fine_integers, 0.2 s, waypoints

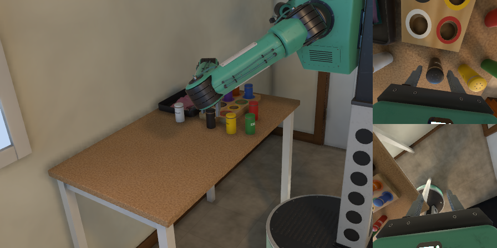R 428 -390 203, 1 0 -100, -34 -94 0, 61. L 491 216 75, 0 1 -100, -100 0 0, 66. Base. Camera -401 1534 779, 56 -71 -43, -81 -59 -8
42812,-38971,20280,30939,-5362,92,6128,49133,21551,7463,-22166,22074,102,6560,0,0,0

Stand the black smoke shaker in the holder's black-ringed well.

42815,-39015,20265,30945,-5363,89,6128,49133,21557,7085,-22220,22022,-144,6560,8,-54,-4
